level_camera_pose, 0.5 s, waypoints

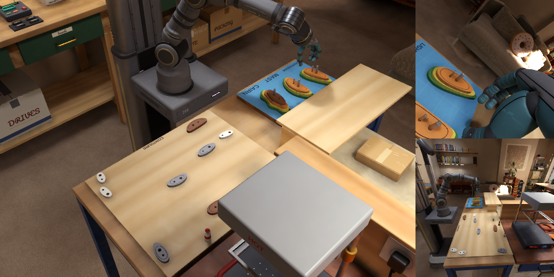R 322 752 1174, 0 100 0, 83 -1 55, 36, tips 13 16 104, 18 64 105, 4 65 105. Base. Camera 916, -2 69 73, 100 2 0
R581688544500600500583499555036t500500500i500500500m500500500 B500500500

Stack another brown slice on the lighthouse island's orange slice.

R554688502500600500600500507040t500497500i500502500m500500501
